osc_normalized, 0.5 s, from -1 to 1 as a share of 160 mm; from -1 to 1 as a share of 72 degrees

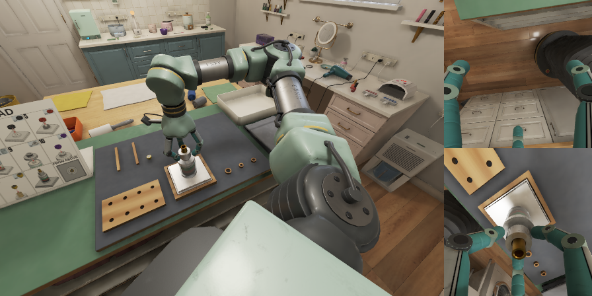R 409 -279 156, 0 0 -100, 7 -100 0, 44, tips 0 -30 146, 26 15 146, -26 15 147. L 367 355 261, 0 0 -100, 0 -100 0, 142, tips 0 82 147, 71 -41 147, -71 -41 147. Base. Head -51 45. Camera 76 -63 551, 44 -55 -71, -77 -63 0

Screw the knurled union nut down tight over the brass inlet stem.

[-0.002, 0.001, 0.002, 0.000, -0.001, 0.773, 0.37, 0.000, 0.000, 0.000, 0.000, 0.000, 0.000, 0.000, 0.000, 0.000, 0.000, 0.000, 0.000, 0.000, 0.000, 0.000, -1.00, 0.000, 0.000, 0.000, 0.000, 0.000, 0.000, 0.000, 0.000, 0.000, 0.000, 0.000, 0.000, 0.000, 0.000]
